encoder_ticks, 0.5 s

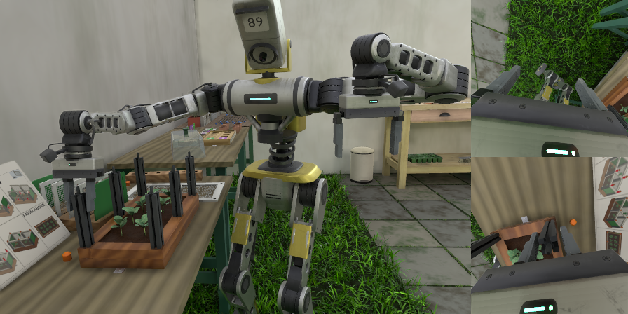R joints 76 32 -65 57 -109 88 -2, 614 -272 164, 16 6 -98, 38 -92 1, 43. L joints 114 80 -94 115 -78 106 -113, 350 361 292, 0 0 -100, 50 -87 0, 110. Torso joints 396. Base. Camera 1095 456 457, -85 -48 -23, -48 87 -5
2917,2417,1306,2692,805,3046,2025,43,3347,2953,974,3356,1166,3251,762,110,396,0,0,2048

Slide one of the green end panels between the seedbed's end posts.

2934,2418,1308,2696,810,3065,2028,43,3347,2954,974,3357,1166,3250,761,110,397,0,0,2048
